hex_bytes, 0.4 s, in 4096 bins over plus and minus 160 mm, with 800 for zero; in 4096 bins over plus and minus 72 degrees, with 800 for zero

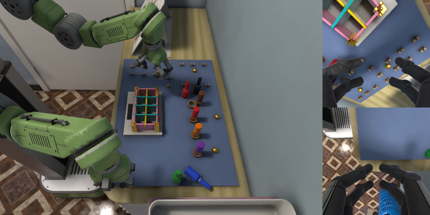R -110 572 138, 0 100 0, 100 0 1, 11, tips 18 -14 147, 18 13 146, -18 14 146, -18 -14 146. L -7 579 569, 7 98 17, -70 -7 71, 59, tips 18 43 144, 18 -33 134, -18 -31 132, -18 32 133. Base. Camera 1570, 2 83 55, 100 -2 0

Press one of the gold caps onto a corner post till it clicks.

8057FF7FE800800800E908008008008008008008008008008008008004F2A1FA0D7D57705F0BDD80076278380086D80B80086080B800796807800800800
